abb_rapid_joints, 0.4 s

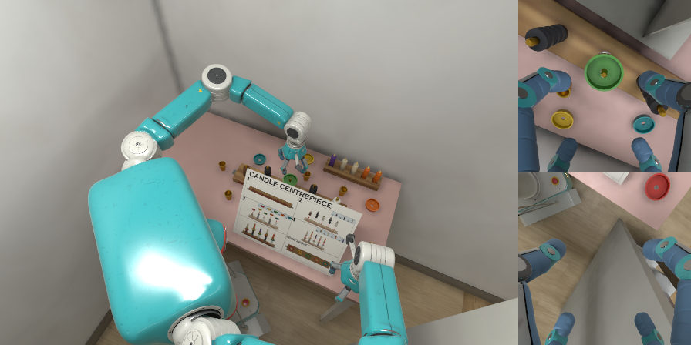R joints 125 70 -126 114 118 -63 115, 412 -283 310, -1 1 -100, 40 -92 -1, 86, tips 0 -50 124, 49 0 123, 0 50 123, -49 0 123. L joints 92 46 -90 88 -79 76 -99, 505 169 234, 1 -1 -100, -92 -39 0, 78, tips 0 45 123, 45 0 123, 0 -45 123, -45 0 123. Torso joints 548. Base. Camera 106 -351 1177, 24 48 -84, 89 -45 0
T_ROB_R: MoveAbsJ [124.8,69.5,-125.7,113.5,118.5,-62.5,114.6], vmax, fine, tool0;
T_ROB_R: g_MoveTo 86.1;
T_ROB_R: Set_thumb [0.0,-50.0,123.6];
T_ROB_R: Set_index [49.5,0.0,123.4];
T_ROB_R: Set_middle [0.0,49.5,123.2];
T_ROB_R: Set_ring [-49.3,0.0,123.0];
T_ROB_L: MoveAbsJ [92.2,46.1,-90.2,87.7,-79.4,75.7,-99.3], vmax, fine, tool0;
T_ROB_L: g_MoveTo 77.5;
T_ROB_L: Set_thumb [0.0,45.5,122.9];
T_ROB_L: Set_index [44.9,0.0,122.8];
T_ROB_L: Set_middle [0.0,-45.5,123.0];
T_ROB_L: Set_ring [-45.0,0.0,122.9];
Set_torso [547.6];
Set_base [0.0,0.0,0.0];

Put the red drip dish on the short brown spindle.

T_ROB_R: MoveAbsJ [110.5,58.9,-122.5,99.0,116.2,-56.5,122.1], vmax, fine, tool0;
T_ROB_R: g_MoveTo 87.7;
T_ROB_R: Set_thumb [0.0,-50.6,123.6];
T_ROB_R: Set_index [50.6,0.0,123.3];
T_ROB_R: Set_middle [0.0,50.6,123.1];
T_ROB_R: Set_ring [-50.4,0.0,122.9];
T_ROB_L: MoveAbsJ [92.3,46.0,-90.2,87.5,-79.3,75.8,-99.3], vmax, fine, tool0;
T_ROB_L: g_MoveTo 77.9;
T_ROB_L: Set_thumb [0.0,45.6,122.9];
T_ROB_L: Set_index [45.3,0.0,122.9];
T_ROB_L: Set_middle [0.0,-46.0,123.0];
T_ROB_L: Set_ring [-45.4,0.0,123.0];
